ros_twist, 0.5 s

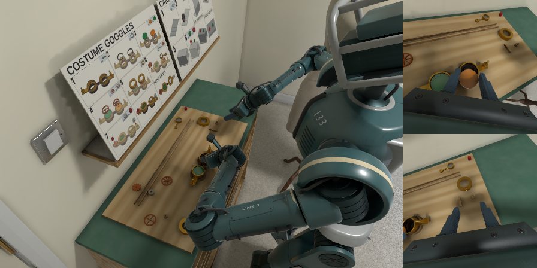R 435 -266 105, 65 -7 -76, -10 -100 1, 47. L 442 -36 67, 59 -39 -71, -55 -83 0, 43. Base. Camera 196 625 911, 27 -65 -71, -92 -39 0

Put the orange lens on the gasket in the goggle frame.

right_twist: {linear: {x: 0.000, y: 0.000, z: 0.000}, angular: {x: 0.00, y: 0.00, z: 0.00}}
right_gripper: {position: 0.047}
left_twist: {linear: {x: 0.036, y: -0.026, z: -0.019}, angular: {x: 0.00, y: 0.00, z: 0.00}}
left_gripper: {position: 0.040}
cmd_vel: {linear: {x: 0.000, y: 0.000}, angular: {z: 0.000}}
